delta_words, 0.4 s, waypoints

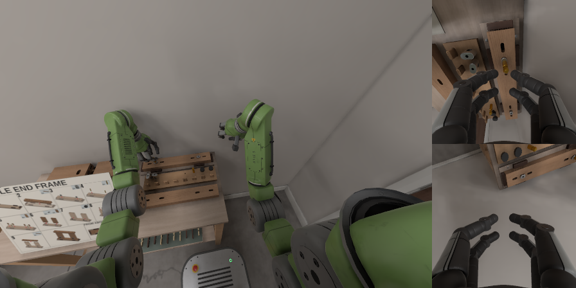R 53 459 461, -25 81 53, -95 -30 0, 18, tips 18 -17 146, 18 17 146, -18 17 147, -18 -17 147. L -328 607 449, 18 98 7, -2 -7 100, 20, tips 19 18 146, 18 -18 146, -18 -18 146, -18 18 146. Base. Camera 1585, 0 75 66, 100 0 0

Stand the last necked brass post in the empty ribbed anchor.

R left 96 down 74 near 16 tipnear 5 ccw 31 tipright 11 open 1t500501501i500500501m500500500r500500500 L right 4 up 12 near 32 cw 6 tipleft 5 close 1t500499500i500500500m500500500r500500500 B500500500
